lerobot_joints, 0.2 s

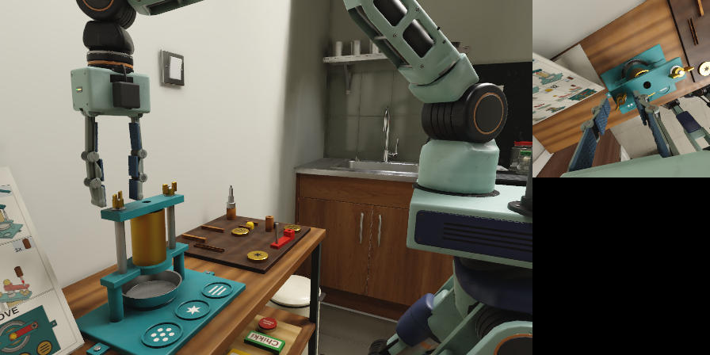R joints -46 46 -15 64 11 71 42, 521 384 230, 1 1 -100, -18 -98 -1, 49. Torso joints 344. Base. Camera 78 727 339, 45 -88 -17, -89 -46 1
{"j1.pos": -46.2, "j2.pos": 45.6, "j3.pos": -15.3, "j4.pos": 64.1, "j5.pos": 11.5, "j6.pos": 71.1, "j7.pos": 42.4, "grip.pos": 35, "t1.pos": 344.3, "forward.pos": 0.0, "left.pos": 0.0, "turn_left.pos": 0.0}

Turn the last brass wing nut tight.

{"j1.pos": -42.9, "j2.pos": 45.1, "j3.pos": -9.2, "j4.pos": 64.1, "j5.pos": 7.2, "j6.pos": 70.8, "j7.pos": 17.7, "grip.pos": 35, "t1.pos": 344.3, "forward.pos": 0.0, "left.pos": 0.2, "turn_left.pos": 0.0}
